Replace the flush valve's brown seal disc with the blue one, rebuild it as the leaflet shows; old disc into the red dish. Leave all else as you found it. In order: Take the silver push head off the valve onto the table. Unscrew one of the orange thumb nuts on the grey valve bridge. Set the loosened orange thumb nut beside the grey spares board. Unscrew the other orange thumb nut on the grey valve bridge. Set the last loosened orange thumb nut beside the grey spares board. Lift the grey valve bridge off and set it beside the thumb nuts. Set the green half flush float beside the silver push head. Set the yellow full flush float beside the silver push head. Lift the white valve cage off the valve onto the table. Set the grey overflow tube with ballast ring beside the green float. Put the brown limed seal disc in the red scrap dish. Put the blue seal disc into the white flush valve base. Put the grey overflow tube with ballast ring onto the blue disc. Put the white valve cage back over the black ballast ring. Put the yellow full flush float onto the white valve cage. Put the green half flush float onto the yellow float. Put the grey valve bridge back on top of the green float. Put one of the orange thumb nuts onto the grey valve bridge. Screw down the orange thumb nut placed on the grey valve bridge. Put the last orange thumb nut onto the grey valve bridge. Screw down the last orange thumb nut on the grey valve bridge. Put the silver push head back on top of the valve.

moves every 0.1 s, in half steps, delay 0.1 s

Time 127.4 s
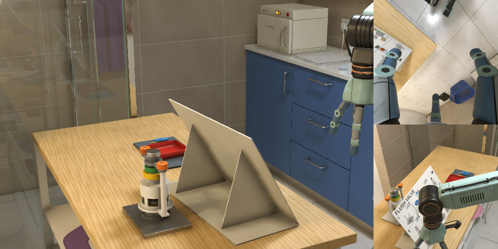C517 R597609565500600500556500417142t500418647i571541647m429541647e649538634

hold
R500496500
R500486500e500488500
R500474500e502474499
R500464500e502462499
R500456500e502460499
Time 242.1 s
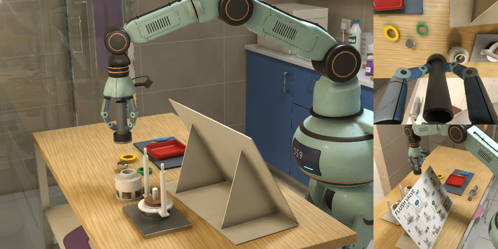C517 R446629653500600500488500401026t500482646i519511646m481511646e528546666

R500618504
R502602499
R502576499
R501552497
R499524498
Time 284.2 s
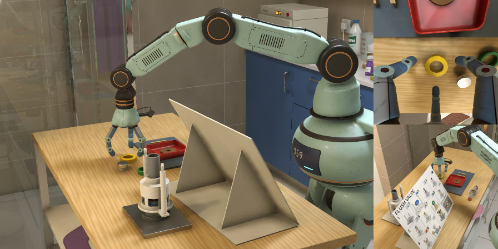C517 R445660698500600500488500401087t500449647i545526646m455526646e522559688

R500528496t500505500m505497501
R501522497t500505500i496497501m505498501
Rt500505500i496498501m504498500
Rt500505500i496498501m505497500
Rt500505500i495498500m505497500
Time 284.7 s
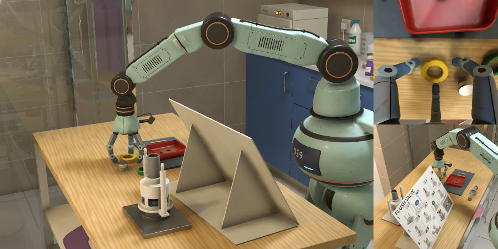C517 R446666697500600500489500401071t500457647i538522647m462522647e521562688

Rt500505500i495497500m505497500
Rt500505500i495497500m505497500
Rt500505500i495497500m505497500
Rt500506500i495497500m505497500
Rt500506500i495497500m505497500
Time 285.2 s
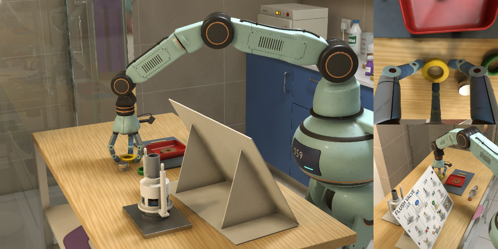C517 R446666697500600500489500401057t500464647i532518647m469518647e521562688

Rt500503499i496497499m504497499
R500502500t500507497i490494496m510494496
Rt500511496i485491494m515491494
Rt500512496
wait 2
R500472500
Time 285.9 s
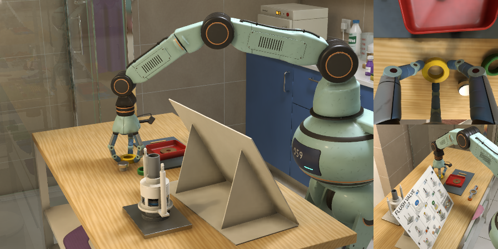C517 R446666697500600500489500401052t500466646i530517647m471517647e521562688

R500442496
R504410483
R509392468
R513386447
R518396428
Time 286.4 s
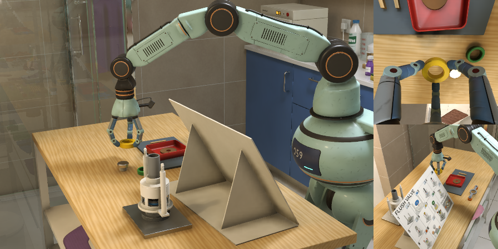C517 R447645692499600500489500401052t500466646i530517647m471517647e527546684

R523410413
R528422398
R530438388
R531448381
R532460377
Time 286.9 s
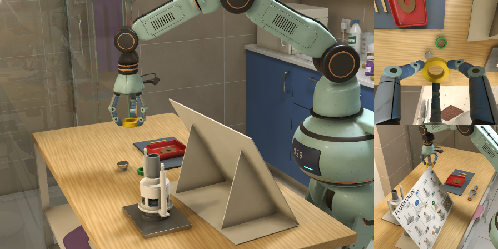C517 R453625669499600501489500401052t500466646i530517647m471517647e535533673

R532468377
R534474376
R533482374
R532488372
R535494373
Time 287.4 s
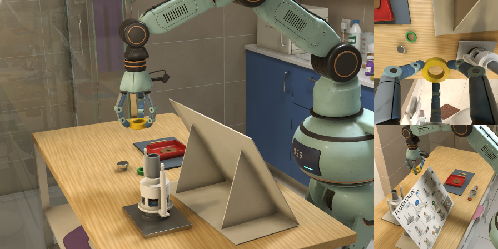C517 R462616631500600501489501401052t500466646i530517647m471517647e542529655

R535500373
R534504376
R530506388
R526510405
R518514428
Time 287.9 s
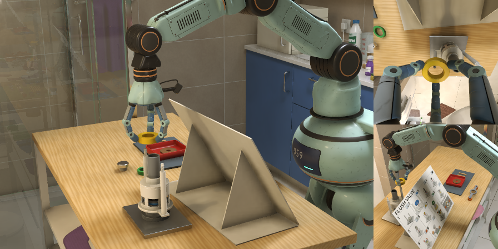C517 R471616599500600501489501401052t500466646i530517647m471517647e544536640

R513514452
R507508475
hold
hold
hold
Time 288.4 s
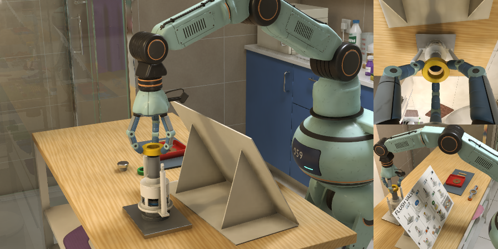C517 R473619590500600500489500401052t500466646i530517647m471517647e544539636

R498504501
R498508501
R498514501
R500518500
R500528500
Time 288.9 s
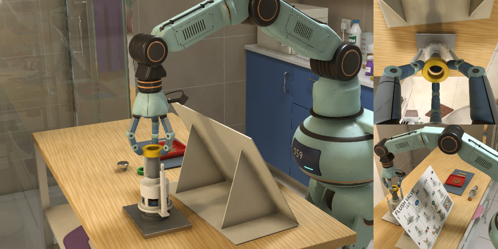C517 R473621590500600500489500401052t500466646i530517647m471517647e544540636

R500538500
R501546502
R500548500
R500542500
R500530500
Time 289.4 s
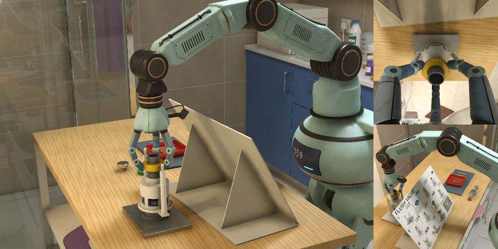C517 R473632590500600500489500401052t500466646i530517647m471517647e542544635

R500514500
hold
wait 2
Rt500506499i493495498m507495498
R500502500t500499500i499500500m501500500
Rt500498500i502501500m498501500
